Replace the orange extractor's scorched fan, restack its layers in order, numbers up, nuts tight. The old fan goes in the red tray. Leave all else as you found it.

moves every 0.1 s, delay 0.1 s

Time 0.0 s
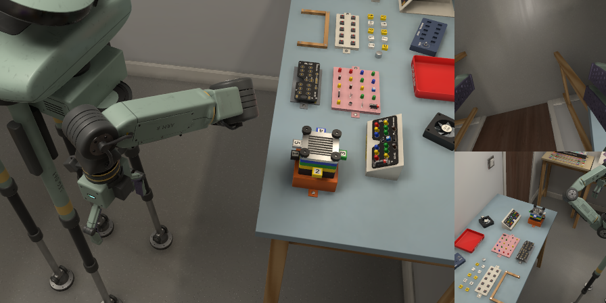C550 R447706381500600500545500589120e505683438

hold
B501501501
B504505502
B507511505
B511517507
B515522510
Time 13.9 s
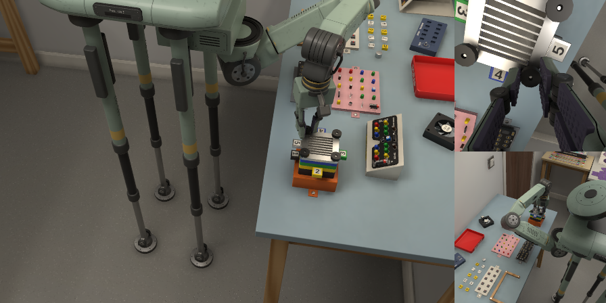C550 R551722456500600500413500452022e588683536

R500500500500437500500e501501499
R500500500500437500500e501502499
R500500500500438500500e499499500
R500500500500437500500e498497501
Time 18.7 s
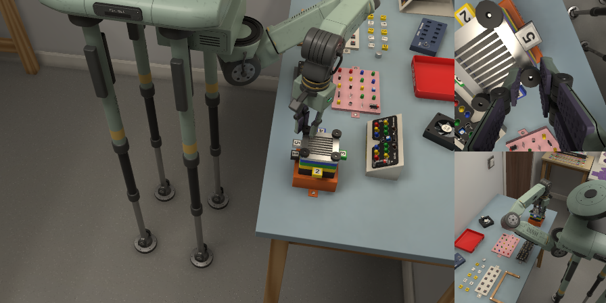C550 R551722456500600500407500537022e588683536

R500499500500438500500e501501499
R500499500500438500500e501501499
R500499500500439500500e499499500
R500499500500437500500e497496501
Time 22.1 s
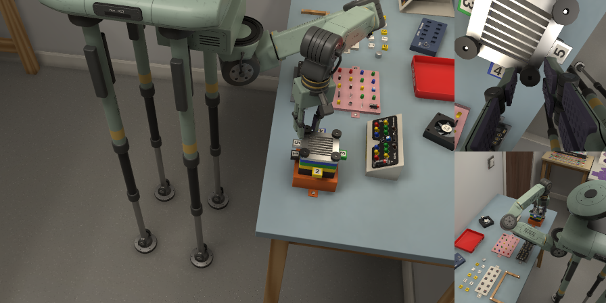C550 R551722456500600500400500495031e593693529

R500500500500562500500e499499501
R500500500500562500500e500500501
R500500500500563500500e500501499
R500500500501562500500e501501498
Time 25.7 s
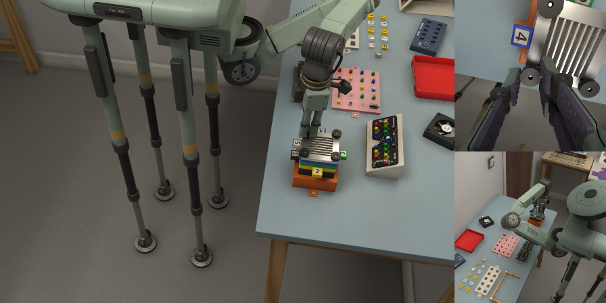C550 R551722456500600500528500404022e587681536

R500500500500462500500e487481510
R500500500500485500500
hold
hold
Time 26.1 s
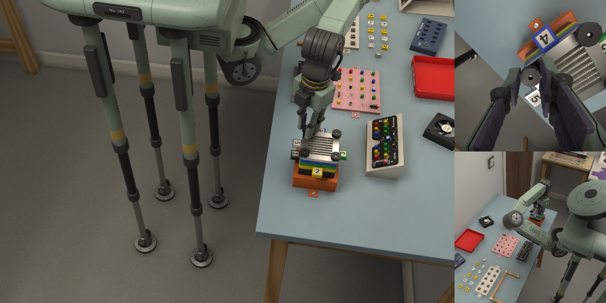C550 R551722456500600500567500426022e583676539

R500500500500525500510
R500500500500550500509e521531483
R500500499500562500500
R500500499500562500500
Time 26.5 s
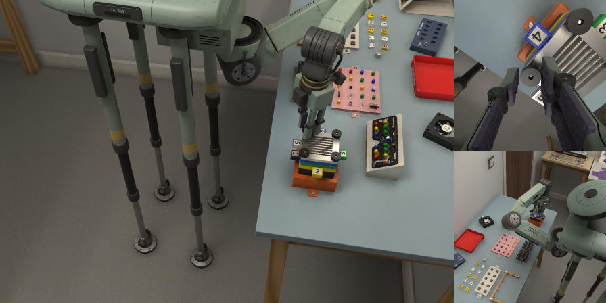C550 R551722456500600500517500401031e590686533

R500500500500562500500e512524484
R500501500500563500500e505511493
R500500500500561499500e500500499
R500500500500563499500e500499500
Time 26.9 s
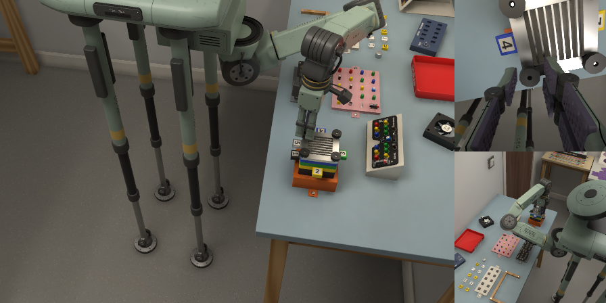C550 R551722456500600500442500418031e593692529

R500500500500562500500e500501499
R500500500501562500500e501502499
R500500500500561500500e501502498
R500500500500562500500e501502499
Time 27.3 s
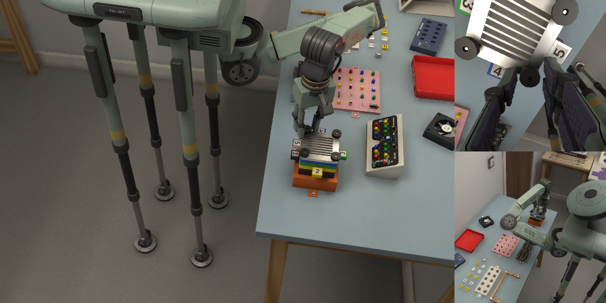C550 R551722456500600500400500493031e593693529

R500500500500563500500e499498501
R500500500500562500500e498497502
R500500500500561500500e499498501
R500500500500562500500e500499500
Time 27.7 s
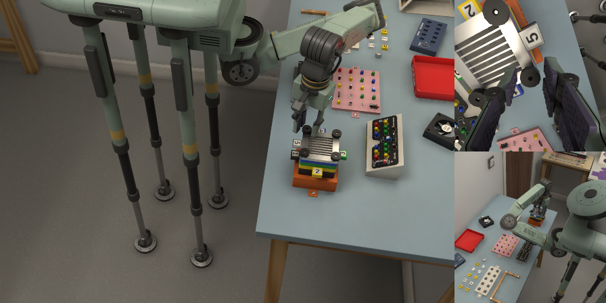C550 R551722456500600500442500581031e593692529

R500500500500562500500e500499500
R500500500500562500500e500500500
R500500500500562500500e500501499
R500500500500562500500e500502498
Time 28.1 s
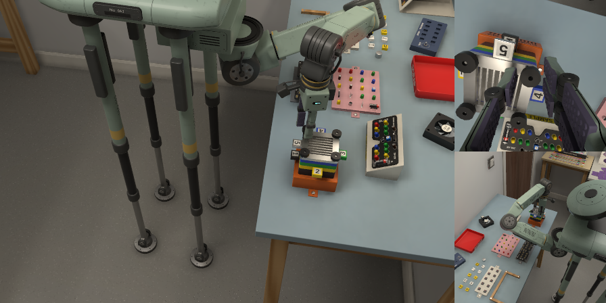C550 R551722456500600500516500599031e593692529

R500500500500562500500e501503498
R500500500500562500500e501502498
R500500500500561499500e500499499
R500500500500554499487e497493504
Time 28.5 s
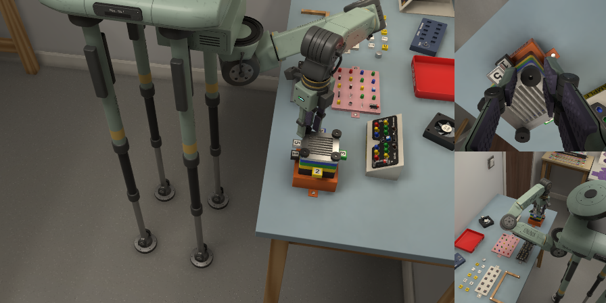C550 R551722456500600500587500549031e593693528

R500500500500513500500e490480512
R500500501500467500500
R500500501500442500500e483470519
R500500501500438500500e492486509
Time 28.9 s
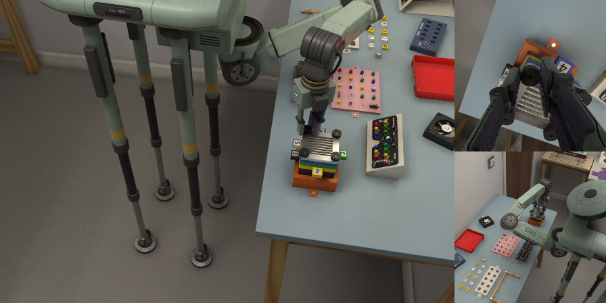C550 R551722456500600500581500559022e588683535

R500500500500438500500e498497502
R500500500500437500493e499499501
R500500500500437500504e498497502
R500500500500437500500e501501500
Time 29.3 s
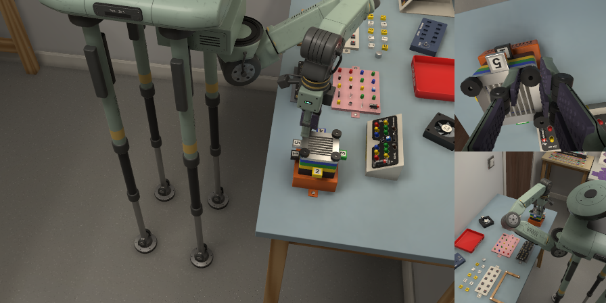C550 R551722456500600500515500599022e587682536

R500500500500438500500e502502500
R499500500499437500500e500500501
R499500500499437500500e499498502
R499500500500438500500e500500500
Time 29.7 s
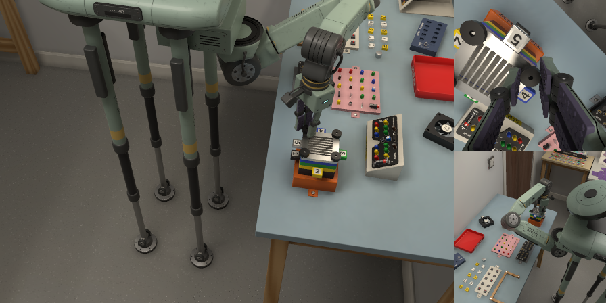C550 R551722456500600500433500574022e587682536

R499500500500437500500e501502499
R499500500499438500500e501502500
R499500500499437500500e501501500
R499500500500438500500e499499500
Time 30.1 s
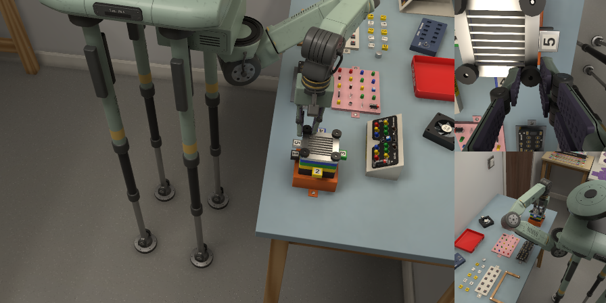C550 R551722456500600500400500492022e588682536

R499500500500439500500e501502499
R499500500500438500500e501502499
R499500499500438500500e500499500
R499500499500437500500e498496501
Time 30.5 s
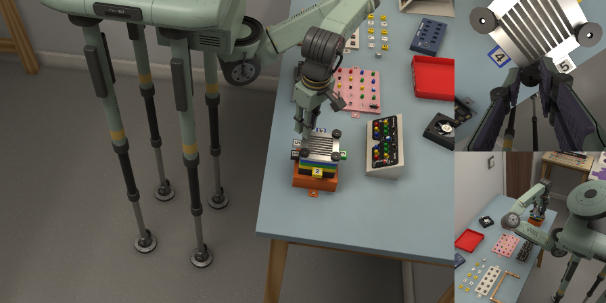C550 R551722456500600500443500418022e588682536

R500500499500437499500e500500499
R500499499500439499500e499498501
R500498500500439500500e497495503
R500497500499442500500e490485508
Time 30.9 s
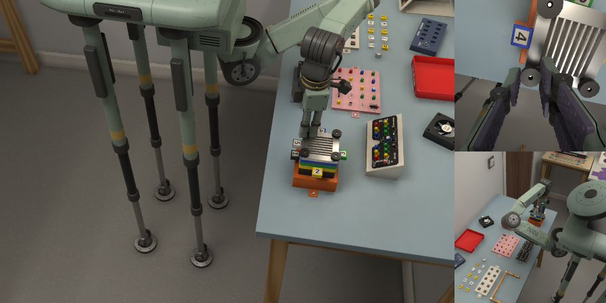C550 R551721456500600500528500404022e587681536

R500498500500462500500
R500499500500484500500
hold
hold
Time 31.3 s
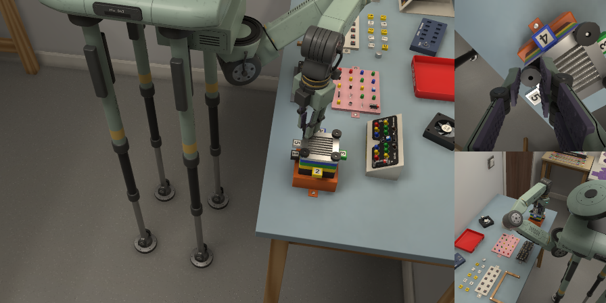C550 R551721456500600500568500426022e584677538

hold
hold
R500501500
hold
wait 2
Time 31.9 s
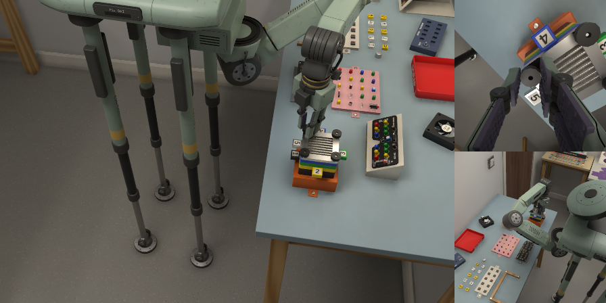C550 R551721456500600500567500426022e584677538

R500490501500503500500
R502481503500508500500
R508480514500525500500e509516503
R515489528500542500500e520537509
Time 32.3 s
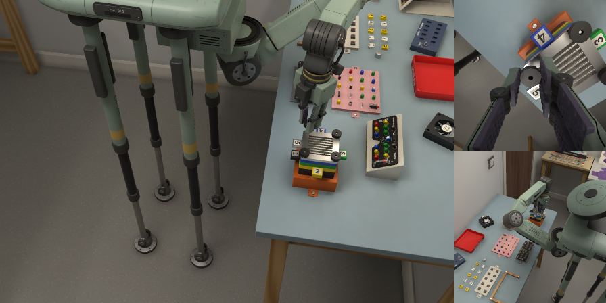C550 R552715458500600500554500416022e585679539

R522507540501554500500e526557516
R525525544501557500500e523566523
R523543540501553500500e511558536
R518556532501545499500e496537548
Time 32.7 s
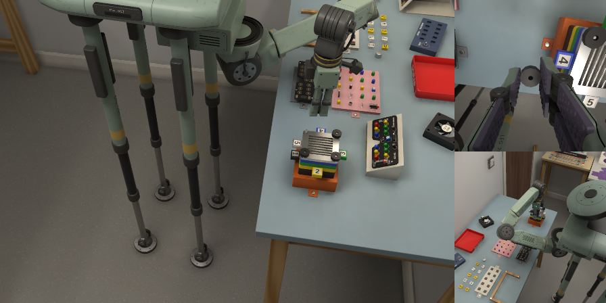C550 R562724475499600499480499402022e593703549

R511561521501533499500e485513549
R506559512500523500500e480496543
R502544505500512500500e484489528
R500527502e489488515
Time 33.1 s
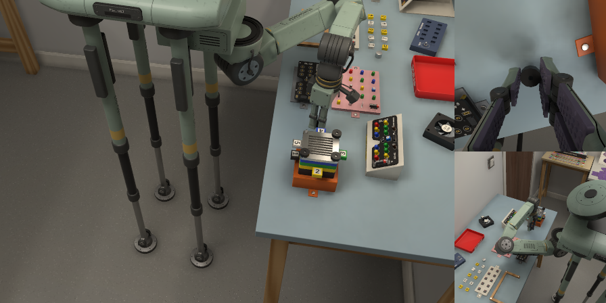C550 R565747481500600501447500415022e587705566

R500513500e494492507
Re498497503
hold
hold
